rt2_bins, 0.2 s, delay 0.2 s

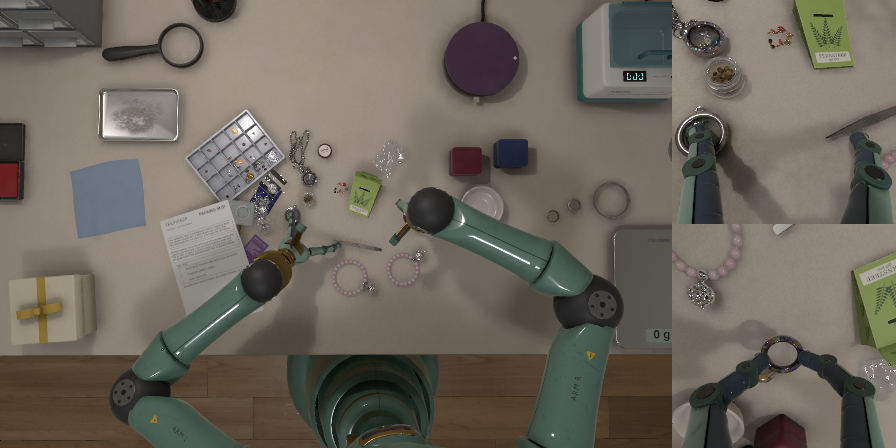R 447 -46 47, 1 -1 -100, 64 77 0, 18, tips 0 -15 96, 0 14 96. L 422 129 14, 48 -46 -75, -56 -81 14, 83, tips 0 50 96, 0 -55 95. Camera 399 98 924, 4 -1 -100, 0 -100 1

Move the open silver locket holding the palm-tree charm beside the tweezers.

0 128 128 128 128 128 128 246 128 128 128 128 128 128 122 116 130 124 132 126 22 128 128 128 128 128 128
